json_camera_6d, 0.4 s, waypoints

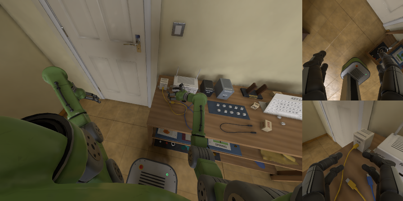R 163 -64 807, -50 -24 84, 81 -47 35, 48, tips 18 -32 147, 18 32 146, -18 32 147, -18 -31 146. L -417 28 656, 2 54 84, 85 -45 27, 126, tips 18 74 147, 18 -74 147, -18 -74 147, -18 74 147. Base. Camera 706, 0 -60 -80
{"right": {"position": [0.163, -0.064, 0.807], "rotation": [-0.311, -0.850, -0.426, 0.811, -0.471, 0.347], "gripper": 0.048, "thumb": [0.018, -0.032, 0.147], "index": [0.018, 0.032, 0.146], "middle": [-0.018, 0.032, 0.147], "ring": [-0.018, -0.031, 0.146]}, "left": {"position": [-0.417, 0.028, 0.656], "rotation": [-0.520, -0.716, 0.466, 0.854, -0.447, 0.266], "gripper": 0.126, "thumb": [0.018, 0.074, 0.147], "index": [0.018, -0.074, 0.147], "middle": [-0.018, -0.074, 0.147], "ring": [-0.018, 0.074, 0.147]}, "base": [0.000, 0.000, 0.000]}

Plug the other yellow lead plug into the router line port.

{"right": {"position": [0.195, -0.031, 0.794], "rotation": [-0.483, -0.717, -0.503, 0.491, -0.697, 0.522], "gripper": 0.047, "thumb": [0.018, -0.031, 0.147], "index": [0.018, 0.032, 0.146], "middle": [-0.018, 0.032, 0.147], "ring": [-0.018, -0.031, 0.146]}, "left": {"position": [-0.417, 0.028, 0.656], "rotation": [-0.520, -0.716, 0.465, 0.854, -0.447, 0.267], "gripper": 0.126, "thumb": [0.018, 0.074, 0.147], "index": [0.018, -0.074, 0.147], "middle": [-0.018, -0.074, 0.147], "ring": [-0.018, 0.074, 0.147]}, "base": [0.000, 0.000, 0.000]}
